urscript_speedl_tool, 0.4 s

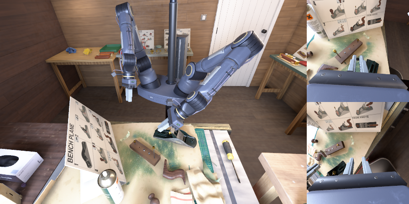R -168 478 684, -8 90 -42, -54 32 78, 24. L 12 521 486, -70 71 0, 1 1 100, 9. Base. Camera 670, -3 59 80, 100 5 0

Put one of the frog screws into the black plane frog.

speedl(in_tool([-0.001, -0.001, 0.000, 0.00, 0.00, 0.00]), a=5) # right
rq_move(198) # right
speedl(in_tool([-0.166, 0.077, -0.098, -0.48, 0.04, 0.49]), a=5) # left
rq_move(239) # left
set_base([0.000, 0.000, 0.000])
